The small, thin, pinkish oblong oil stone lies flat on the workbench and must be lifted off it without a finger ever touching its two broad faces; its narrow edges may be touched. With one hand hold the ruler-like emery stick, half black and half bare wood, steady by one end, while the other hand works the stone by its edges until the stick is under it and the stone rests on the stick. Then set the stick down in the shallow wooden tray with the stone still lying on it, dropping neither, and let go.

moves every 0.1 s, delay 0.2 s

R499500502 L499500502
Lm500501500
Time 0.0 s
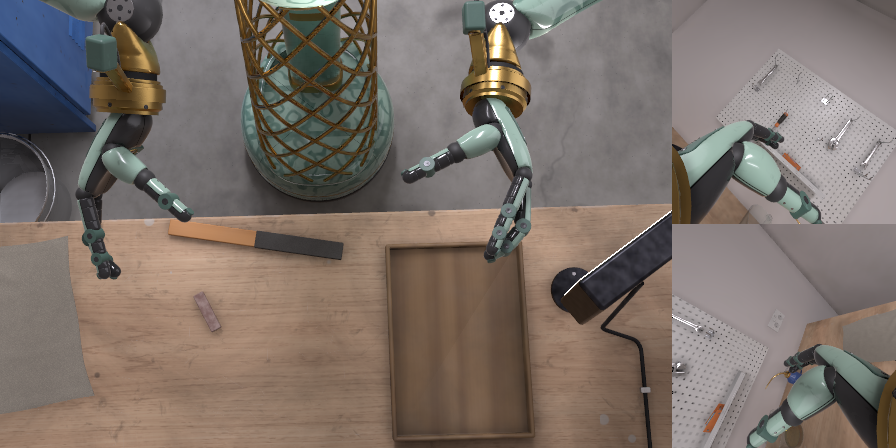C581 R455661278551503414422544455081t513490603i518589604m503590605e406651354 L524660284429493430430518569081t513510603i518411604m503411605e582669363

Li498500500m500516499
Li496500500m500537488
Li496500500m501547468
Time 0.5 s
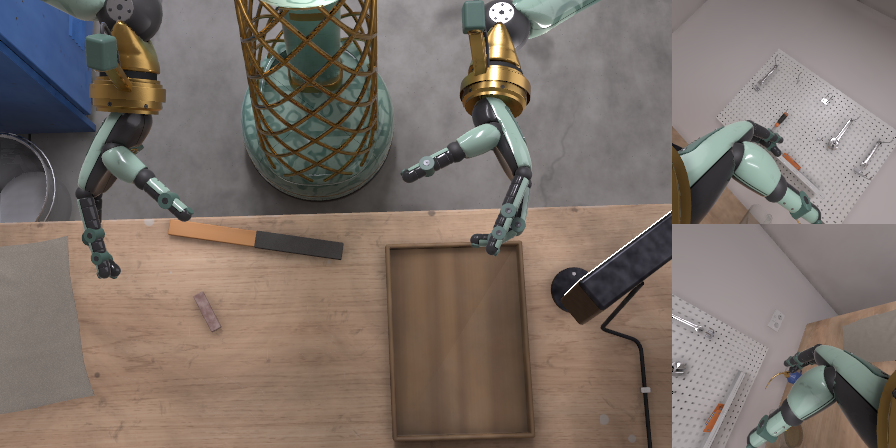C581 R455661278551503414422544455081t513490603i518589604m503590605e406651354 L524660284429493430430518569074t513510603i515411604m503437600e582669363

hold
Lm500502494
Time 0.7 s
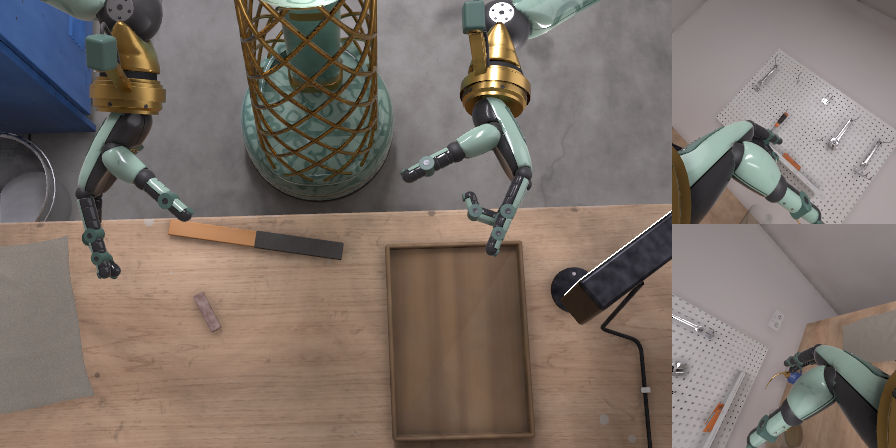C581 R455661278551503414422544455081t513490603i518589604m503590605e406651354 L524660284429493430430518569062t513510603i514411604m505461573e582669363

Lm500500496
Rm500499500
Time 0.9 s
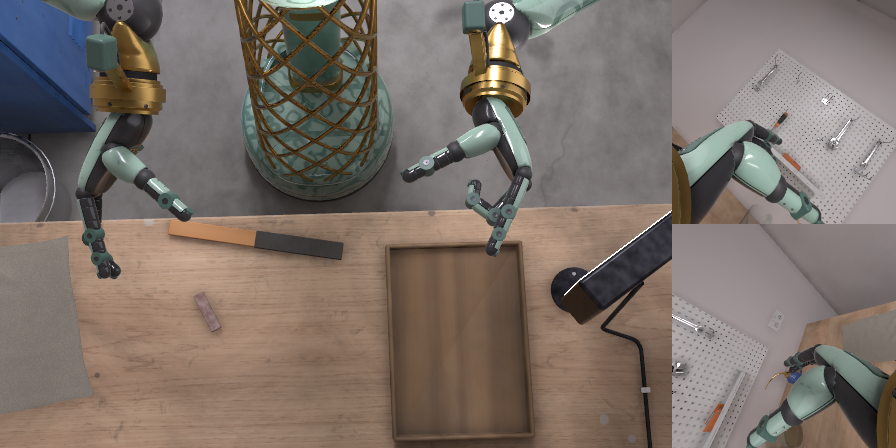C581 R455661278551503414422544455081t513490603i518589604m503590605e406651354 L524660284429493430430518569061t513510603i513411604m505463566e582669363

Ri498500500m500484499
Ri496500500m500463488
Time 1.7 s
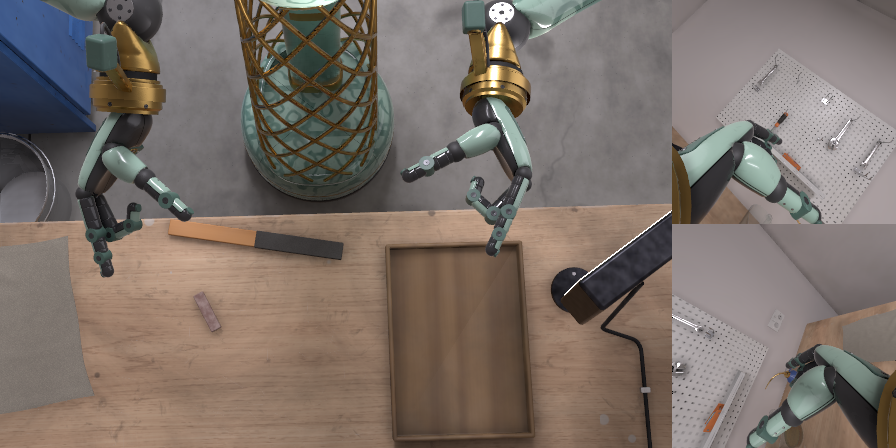C581 R455661278551503414422544455061t513490603i513589604m505537568e406651354 L524660284429493430430518569061t513511603i513411604m505463563e582669363

R500508500502499502500t500508501i499492501 L496506497501501498500t500492501i499508501
R501520499505498505500t500511498i499489497 L490515491503503494500t500489498i500511497
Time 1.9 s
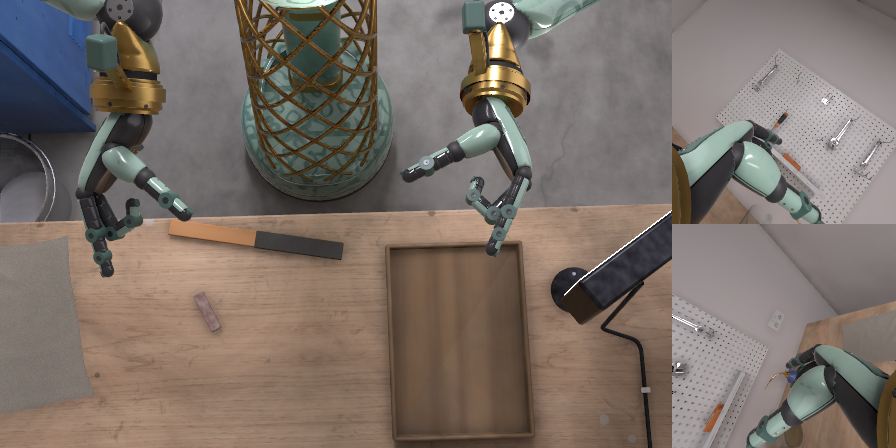C581 R455661278551503414422544455060t513490603i513589604m505536565e406651354 L524660284429493430430518569061t513511603i513411604m505463563e582669363

R502530497508498508500t500514492i500486491 L484525485504506491500t500486492i500514491
R502537496510497511500t500513487i500488487 L480531481505507489500t500487487i500512487
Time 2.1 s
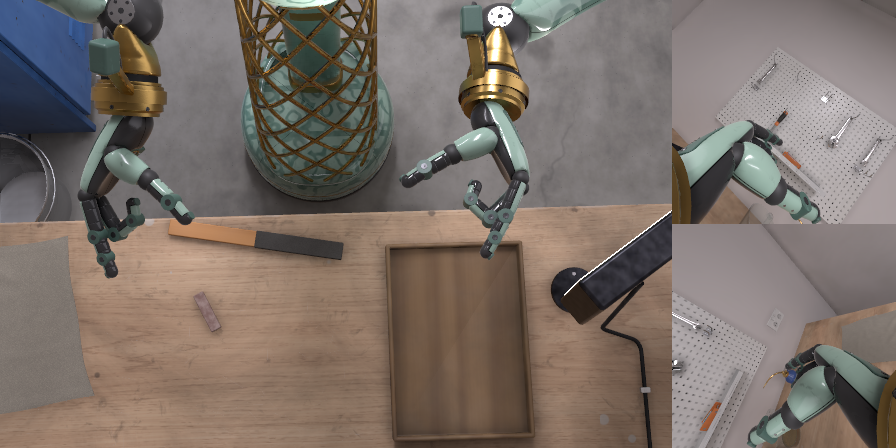C581 R455664278552506415421543455054t513494604i513584605m505537563e406652353 L523662283428495431431518570054t513506604i513416605m505463563e582669362

R503541496511497512500t500510489i501490490 L478535481506507487500t500490489i500510490
R503543497512497512500t500504497i500500499 L477537483507508486500t500496497i500500499
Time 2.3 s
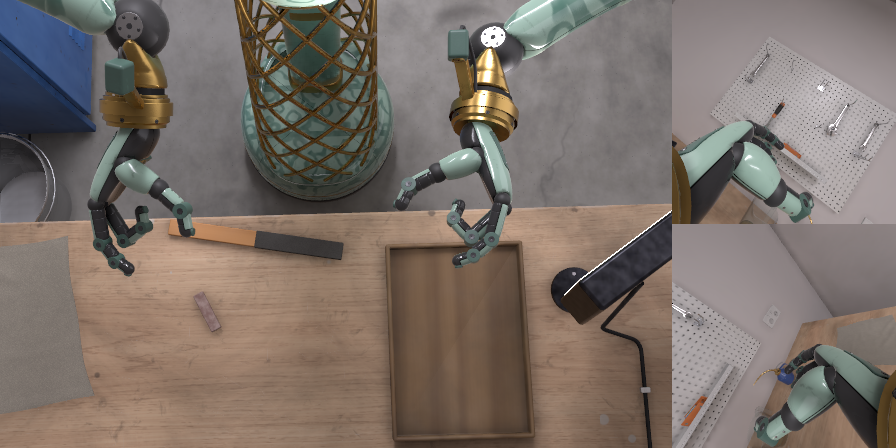C581 R456671277552516416419540457039t513503600i513574599m505537563e407652352 L519668279424503435436521574040t513497600i513426599m505463563e580669359

R503543498512496512500t500506499i501495499m501500498 L477539487507509486500t500494499i501505499m501500498
R503543498512496513500t500502498i500498498m501500500 L477540490507508486500t500498498i500502498m501500500
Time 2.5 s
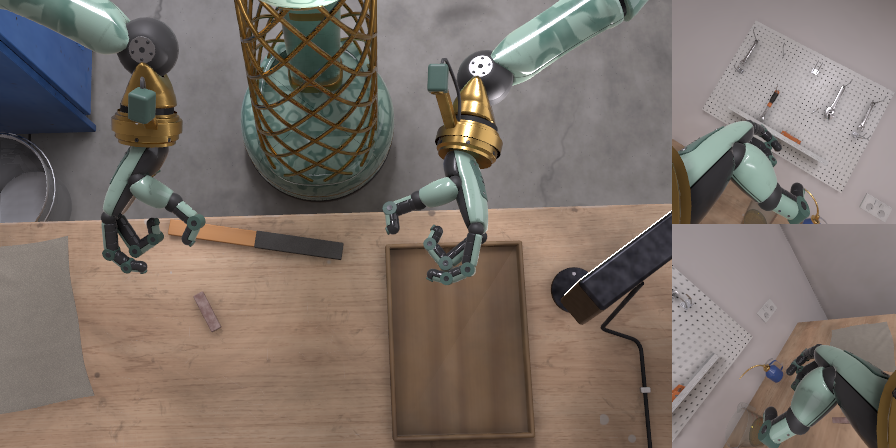C581 R457681275552527419417536458030t513510592i513568593m505537563e408653349 L514676275422514439443523579030t513491592i513432593m505463563e577668354

R503543498512496513500t500502497i500498497 L478540493507508486500t500498497i500502497
R503543498513496512500t500501498i500499499m500500501 L479540496506508486500t500499498i500501499m500500501
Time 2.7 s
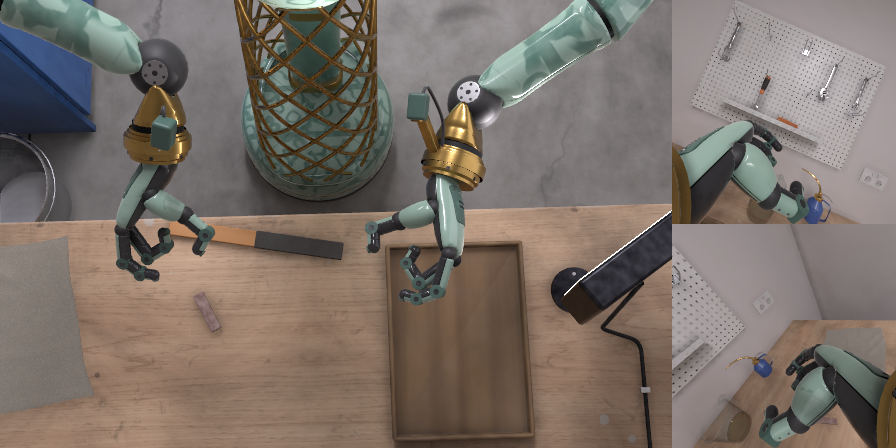C581 R458691274552539424415532459028t513512593i513567594m505537562e410654346 L509686272420525446451525584028t513489593i513433594m505463562e574668349

R503543498513497512500t500503499i501496499 L479541499506508486500t500497499i501504499
R502543498512497513500t500509498i501489497m500500497 L480541502507509486500t500491498i501511497m500500497
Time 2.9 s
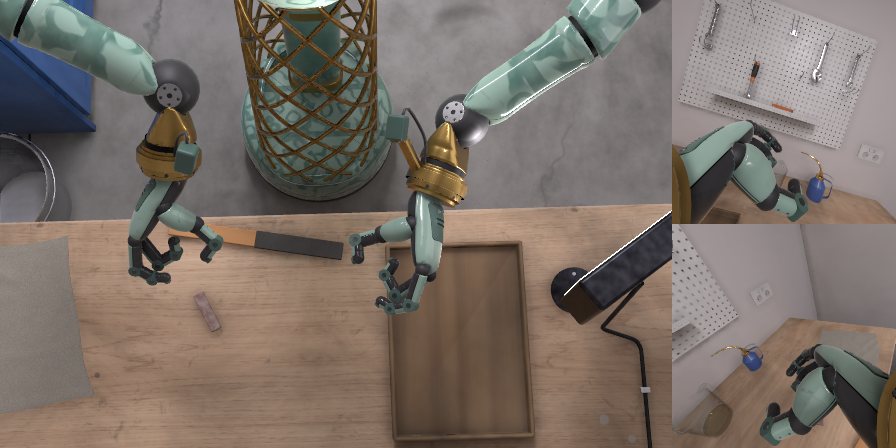C581 R458701274549551430413527459026t513513591i513566591m506537562e413655342 L504695270420536452459525588027t513488591i513434591m506463562e570668345

R502543498512496513500t500502500i500498500m500500499 L482540505507509486500t500498500i500502500m500500499
R503542498512496512500t500498500i499503501m499500500 L483540509507508486500t500502500i499497501m500500501
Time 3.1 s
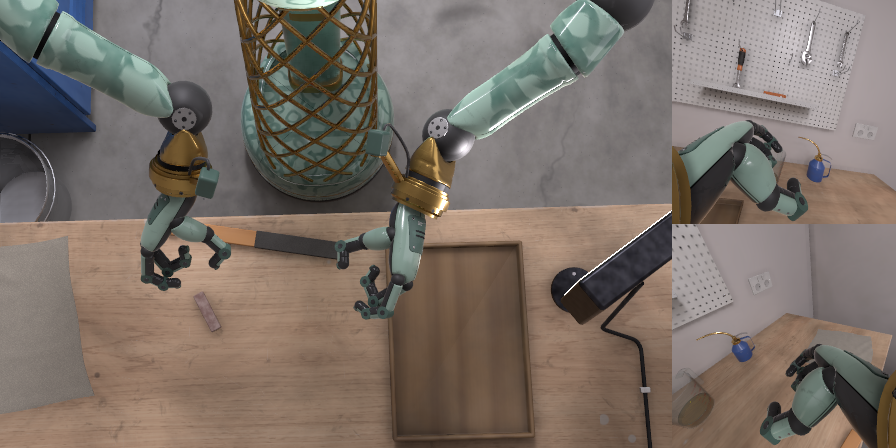C581 R459711273545562436411523460024t513514590i514564591m505537563e417656338 L499704270422547459467525591024t513486590i514436591m505463563e566669341

R503542499512496512500m500500502 L485541512507508486500t500504501m500500502
R502542499512496512500m500500501e520524481 L487540515507508486500
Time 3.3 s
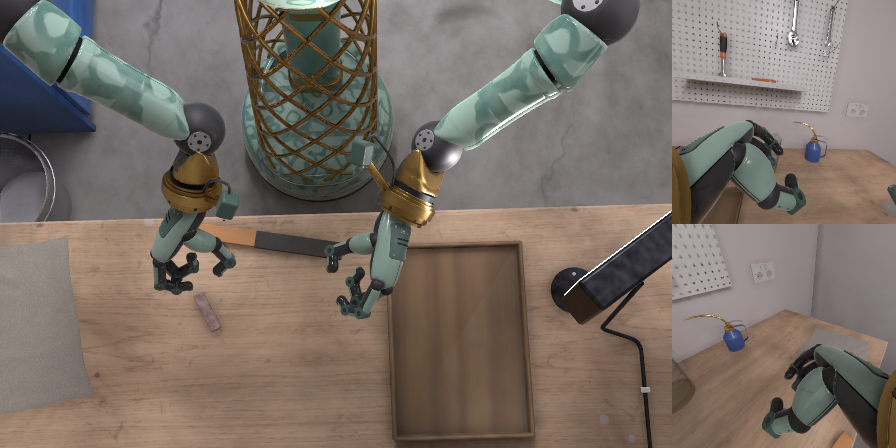C581 R459721272540572444411518459018t513518590i514560590m505537561e421659334 L496714271425557467476523594019t513483590i514440590m506463561e562669338

R502541499512497512500i500501500 L489539518507508486500i500499500
R502541499512497512500 L490540521507508486500
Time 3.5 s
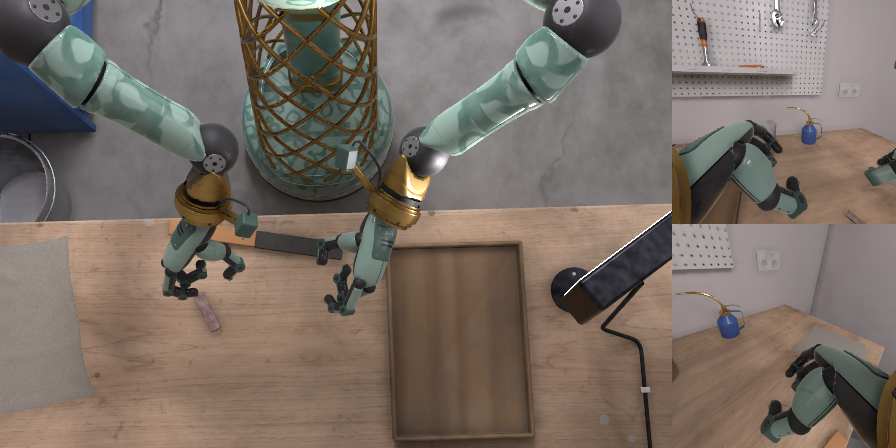C581 R460731272535581452411513457024t513514590i513564591m505537562e426662330 L492723274429566475484520597024t513485590i513436591m506463563e558669335

R502539499511496512500 L492540524506509485500
R502536499510496511500 L495538526506509486500
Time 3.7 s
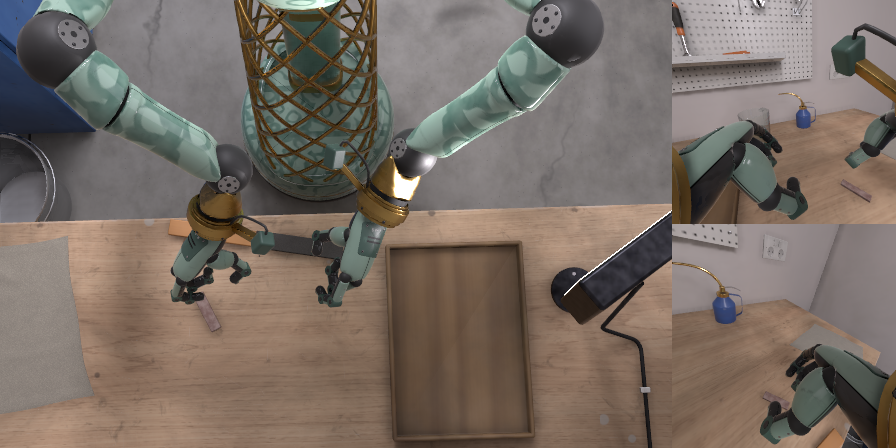C581 R460740271528588461410509456024t513514590i513565591m505537562e431668327 L490732278435574482492516598024t513486591i513435591m506463563e554670332

R502531500509497509500 L497536527507508487500
R501525501507498508500 L499533528507507487500
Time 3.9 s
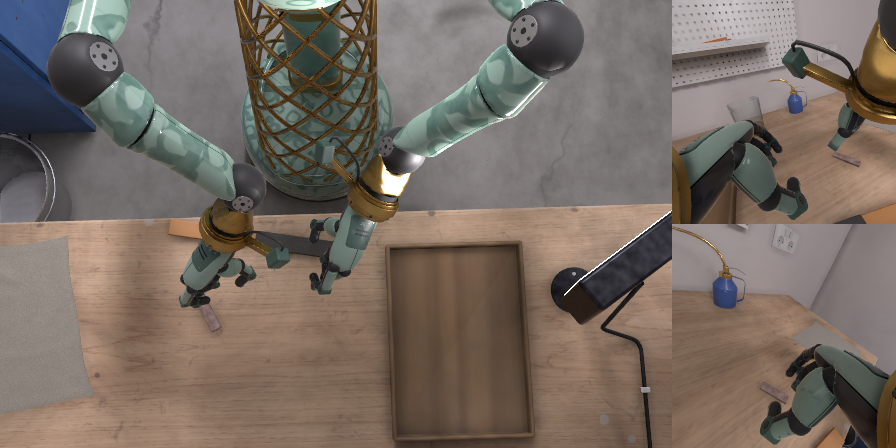C581 R460749271521593469411504454024t513514590i513565591m505537562e436673324 L489742283443582490501512599024t513486591i513435591m506463563e549670330

R500516501505499505500 L500528525505506489500
R499506501502499502500 L500523521504505491500
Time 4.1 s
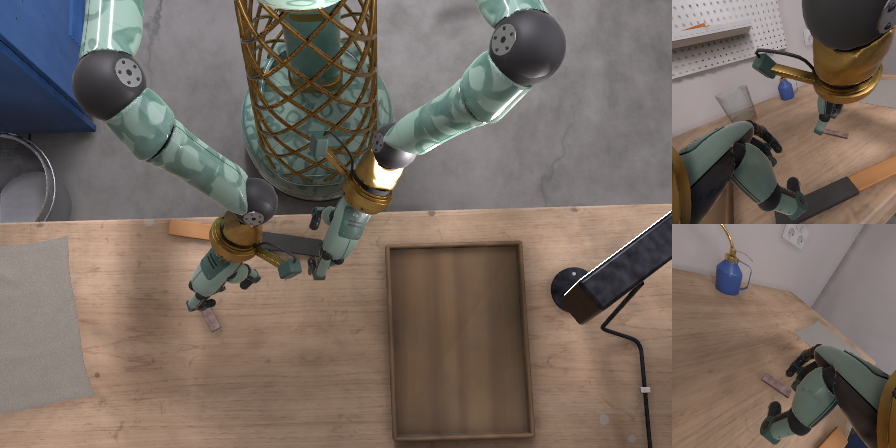C581 R461756271515596476412502453024t513514590i513565591m505537562e440679322 L489750289451587498507507600024t513486591i513435591m506463563e545671329

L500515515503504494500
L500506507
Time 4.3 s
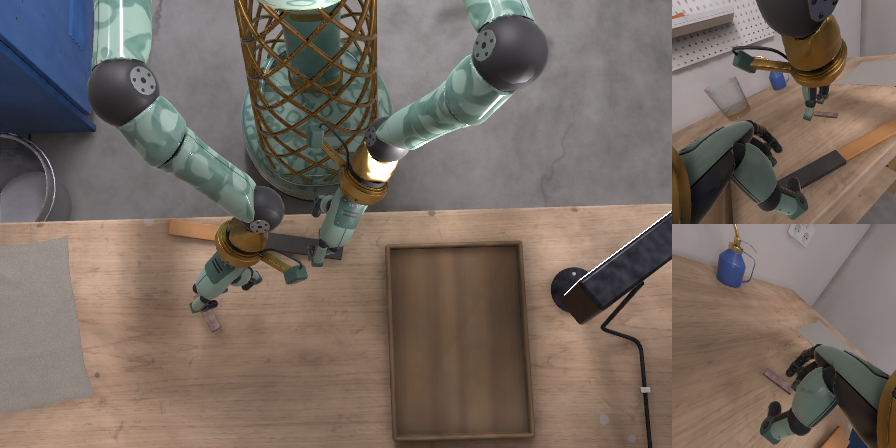C581 R461759271512597479412501452024t513514590i513565591m505537562e442683321 L489756294458591503512503599024t513486591i513435591m506463563e541672328

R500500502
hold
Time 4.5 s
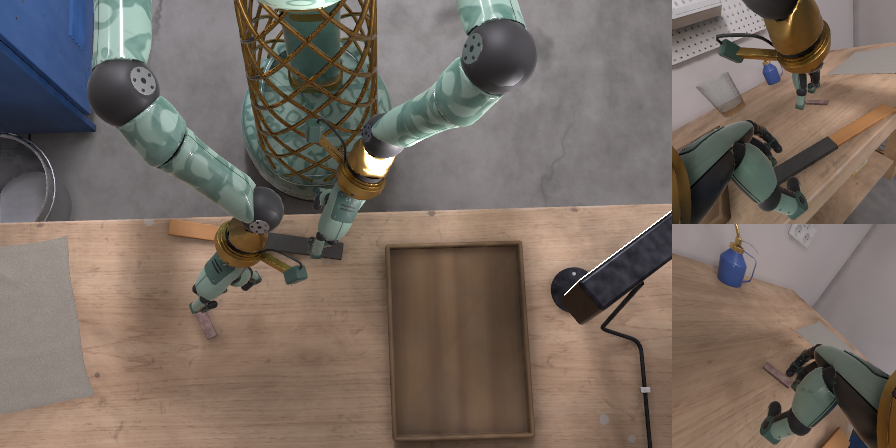C581 R460759271512597479412500452024t513514590i513565591m505537562e443683321 L489758297461592505514500599024t513486591i513435591m506463563e538673327

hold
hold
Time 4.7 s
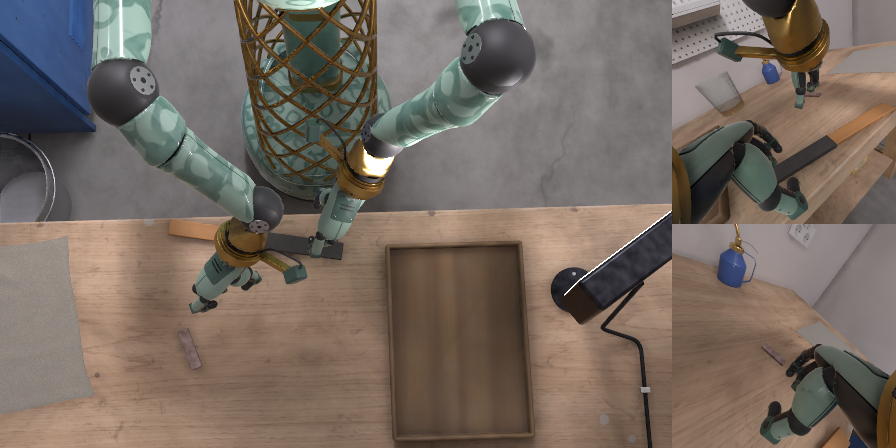C581 R461759271512597479412500452024t513514590i513565591m505537562e443683321 L489758297461592505514500599024t513486591i513435591m506463563e538673327

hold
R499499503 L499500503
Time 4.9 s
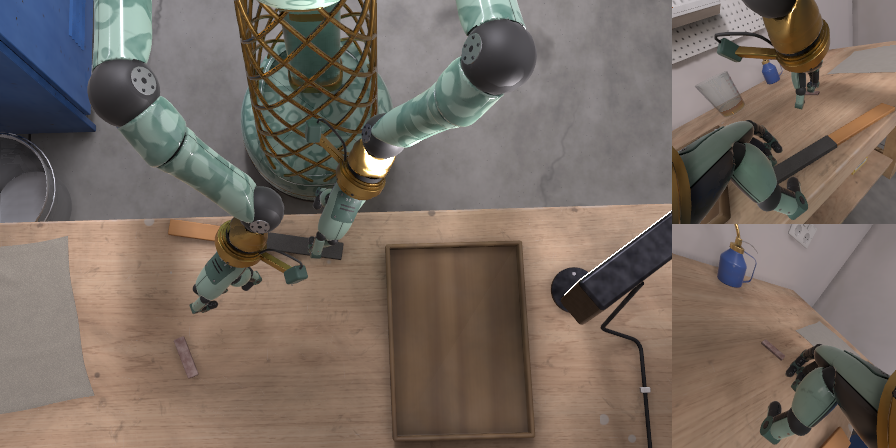C581 R461759271512597479412500452024t513514590i513565591m505537562e443683321 L489758297461592505514500599024t513486591i513435591m506463563e538673327

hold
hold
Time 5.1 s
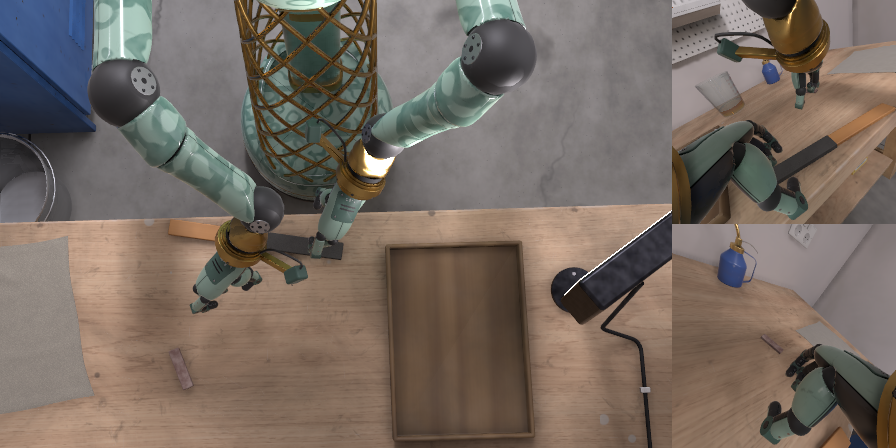C581 R461759271512597479412500452024t513514590i513565591m505537562e443683321 L489758297461592505514500599024t513486591i513435591m506463563e538673327

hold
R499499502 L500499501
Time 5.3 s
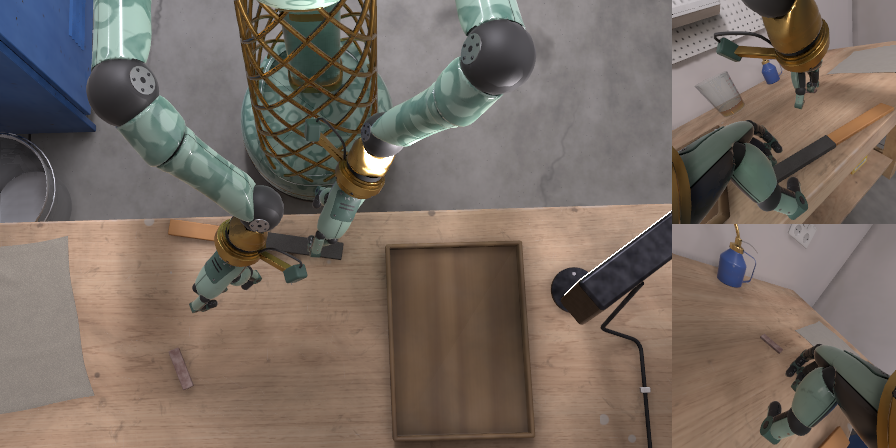C581 R460758271512597479412500452024t513514590i513565591m505537562e442683321 L489758297461592505514500599024t513486591i513435591m506463563e538673327

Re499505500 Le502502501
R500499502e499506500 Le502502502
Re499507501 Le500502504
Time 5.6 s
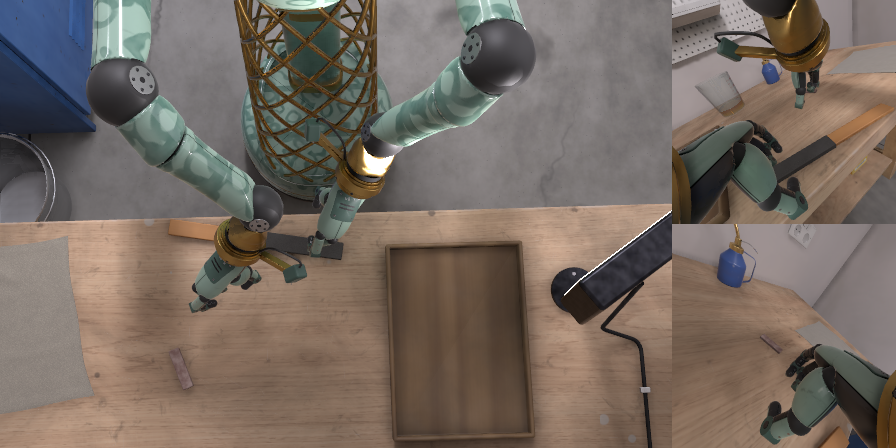C581 R460758271512597479412500452024t513514590i513565591m505537562e442683321 L489758297461592505514500599024t513486591i513435591m506463563e538673327

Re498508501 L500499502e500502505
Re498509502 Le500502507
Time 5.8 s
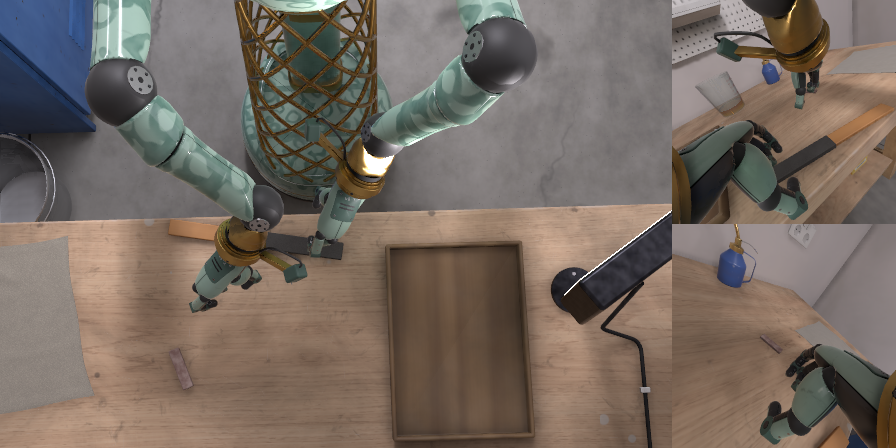C581 R461758271512597479412500452024t513514590i513565591m505537562e442683322 L489758297461592505514500599024t513486591i513435591m506463563e538673327

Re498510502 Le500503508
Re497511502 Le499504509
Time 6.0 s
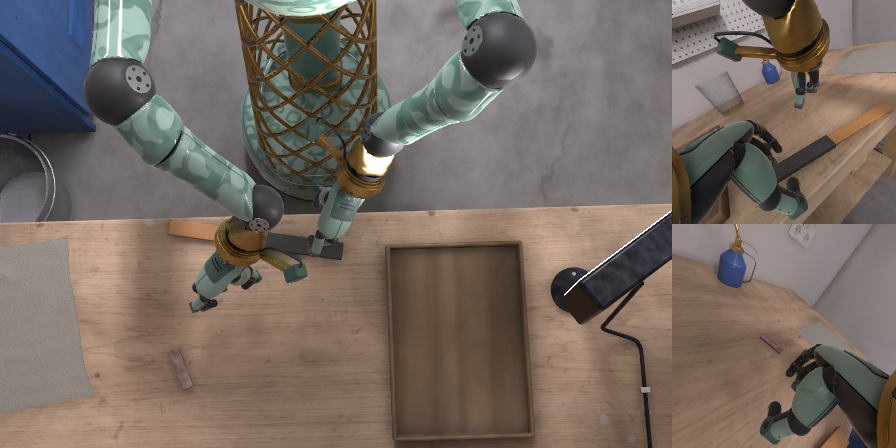C581 R460758271512597479412500452024t513514590i513565591m505537562e441684322 L489758297461592505514500599024t513486591i513435591m506463563e538673329

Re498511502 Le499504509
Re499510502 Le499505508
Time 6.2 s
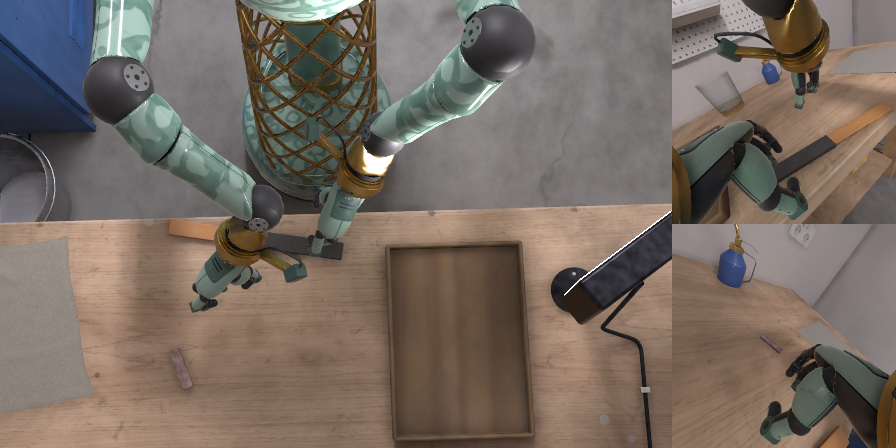C581 R461758271512597479412500452024t513514590i513565591m505537562e440686323 L489758297461592505514500599024t513486591i513435591m506463563e538674331

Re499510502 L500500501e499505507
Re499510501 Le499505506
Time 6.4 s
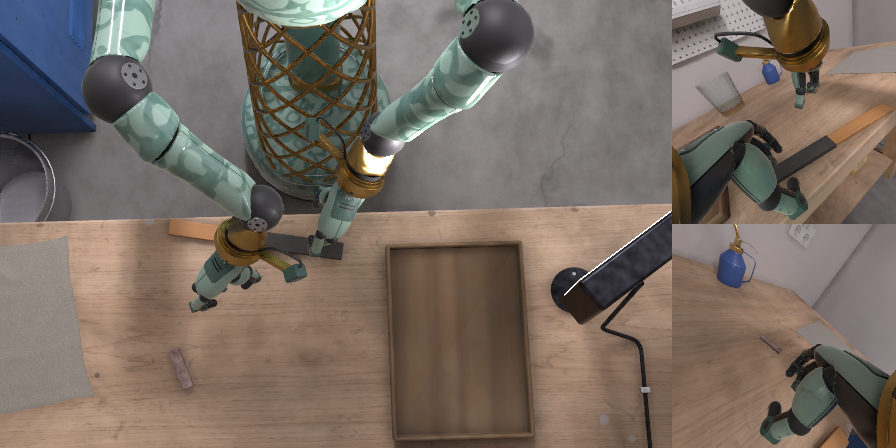C581 R460758271512597479412500452024t513514590i513565591m505537562e440687324 L489758297461592505514500599024t513486591i513435591m506463563e538674333

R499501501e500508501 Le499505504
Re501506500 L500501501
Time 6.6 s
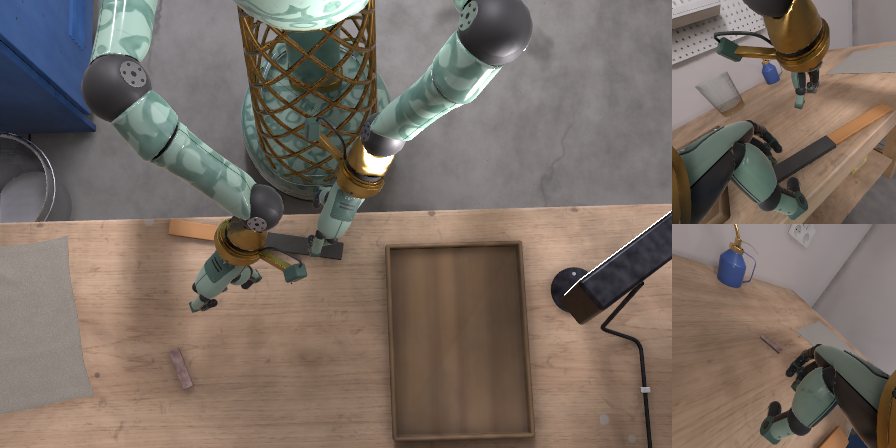C581 R461758271512597479412500452024t513514590i513565591m505537562e439689324 L489758297461592505514500599024t513486591i513435591m506463563e538675335

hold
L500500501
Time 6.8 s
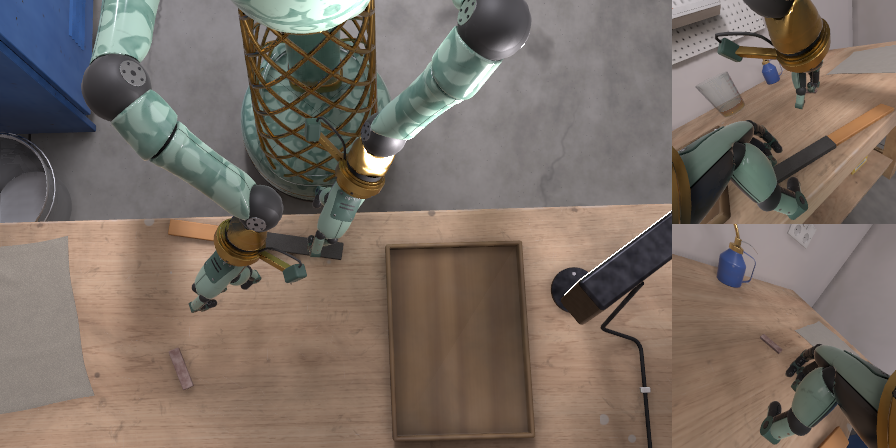C581 R460758271512597479412500452024t513514590i513565591m505537562e439690325 L489758297461592505514500599024t513486591i513435591m506463563e538675336

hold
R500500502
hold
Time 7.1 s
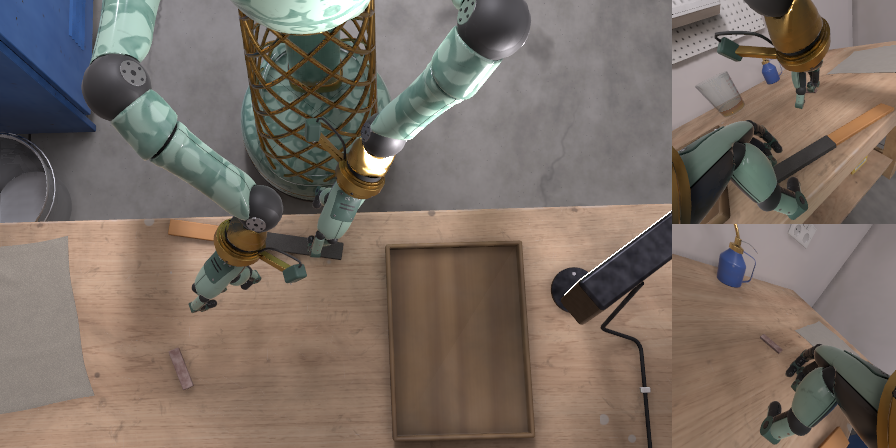C581 R460758271512597479412500452024t513514590i513565591m505537562e439690325 L489758297461592505514500599024t513486591i513435591m506463563e538675337

R498500498499501500500 L500501502
R493501485496503498500 L500505501
R489503474494504497500 L500507501500500499500
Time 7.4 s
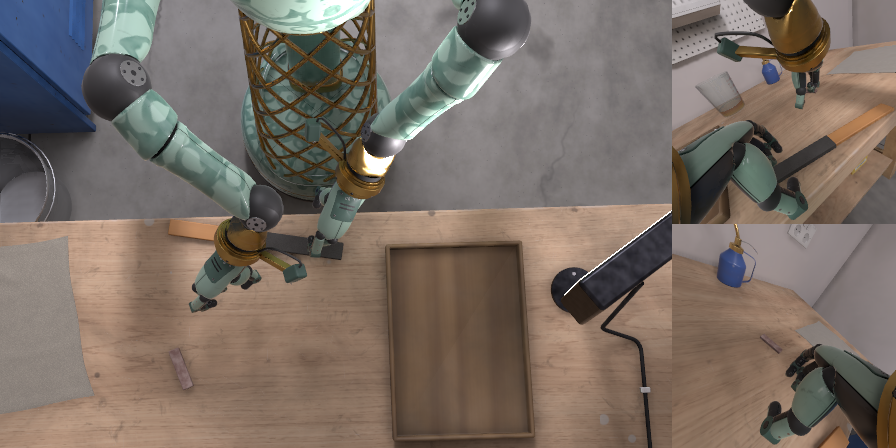C581 R460758271512597479412500452024t513514590i513565591m505537562e439690325 L489758297461592505514500599024t513486591i513435591m506463563e538675337

R485504466493505497500 L500505501
R484504465492505497500
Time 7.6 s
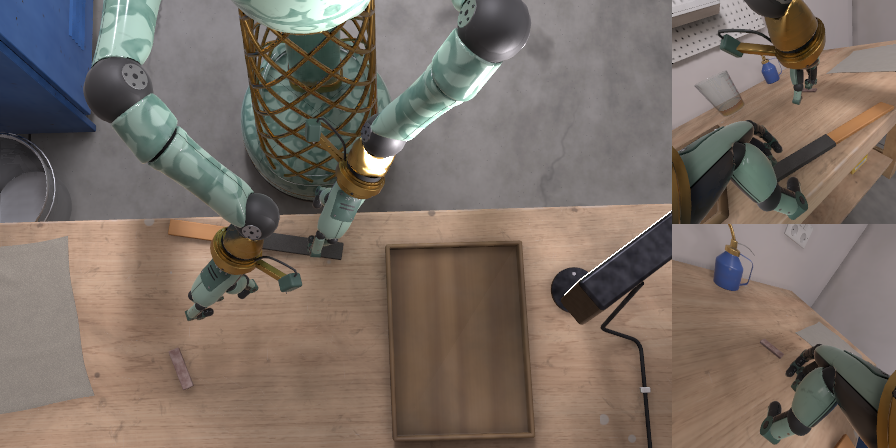C581 R459759266513596475411500454024t513514590i513565591m505537562e439691324 L489760297461592505514500599024t513486591i513435591m506463563e538676336

R485503470492504497500
R489502478493503498500
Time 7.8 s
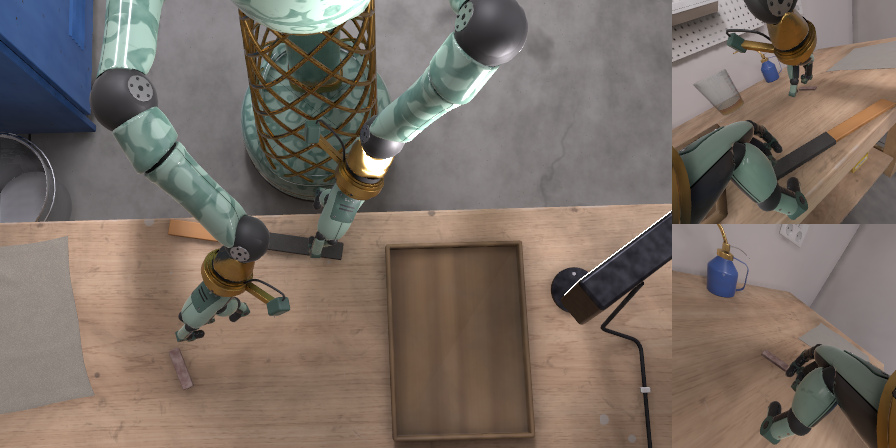C581 R455760258514594470409500458024t513514590i513565591m505537562e439695323 L489760297462592506514500599024t513486591i513435591m506463563e537677336

R494500490
R498499499
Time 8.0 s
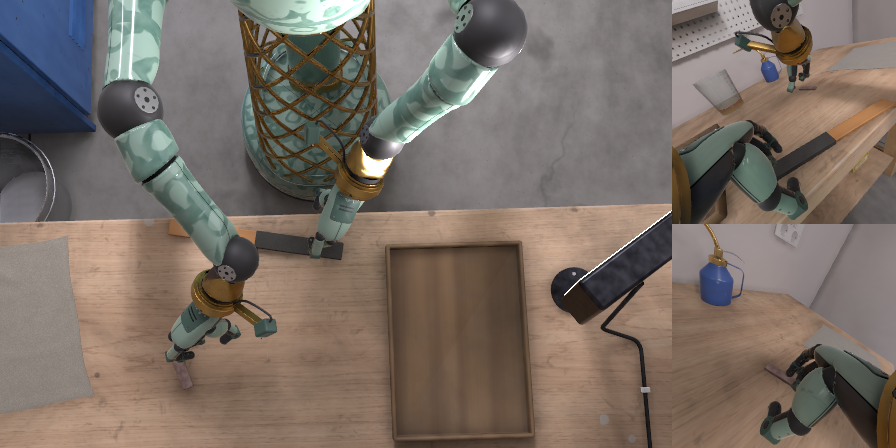C581 R452760251515592465408500460024t513514590i513565591m505537562e440700322 L489761297462592506514500599024t513486591i513435591m506463563e537677336

L500500501
hold
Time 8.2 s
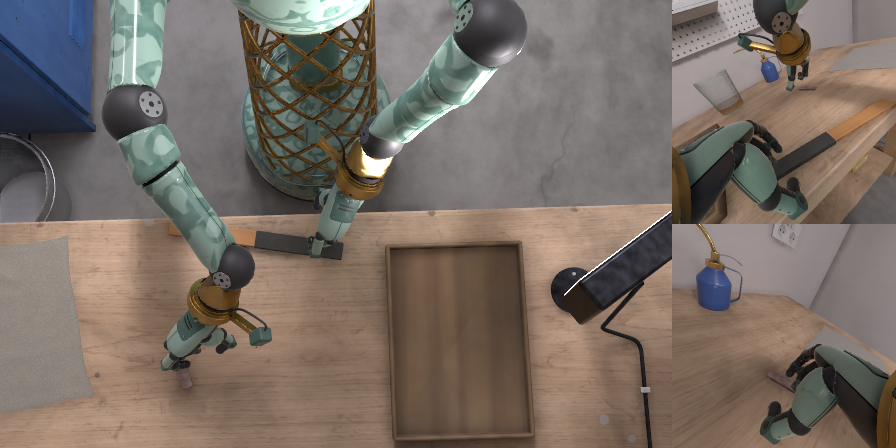C581 R452760249515592463408500461024t513514590i513565591m505537562e440702322 L489760297462592506514500599024t513486591i513435591m506463563e537677336

hold
hold
R500500503
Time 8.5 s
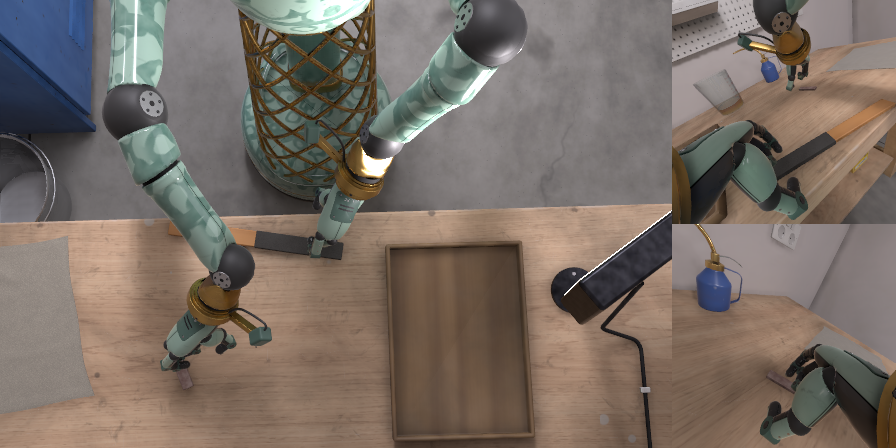C581 R452760249515591463408499461024t513514590i513565591m505537562e440702321 L489760297462592506514500599024t513486591i513435591m506463563e537677336

R501500503
hold
hold
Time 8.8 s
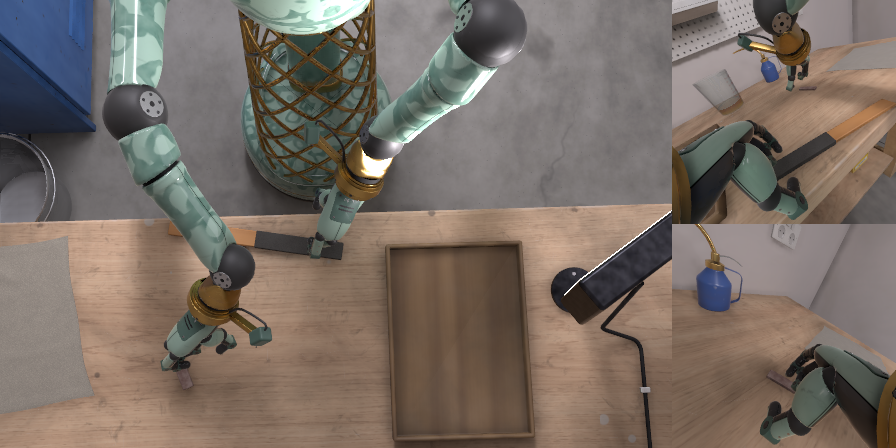C581 R452760249515591463408499461024t513514590i513565591m505537562e440702321 L489761297462592506514500599024t513486591i513435591m506463563e537677335

L499506494
L498512487500500501500
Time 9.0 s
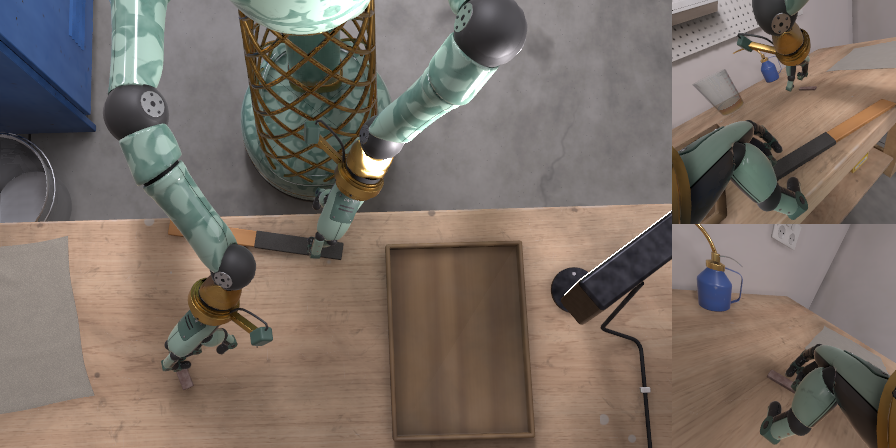C581 R452760249515591462408499461024t513514590i513565591m505537562e441702321 L489760297462592506514500599024t513486591i513435591m506463563e537677336

L498515486
L499516488
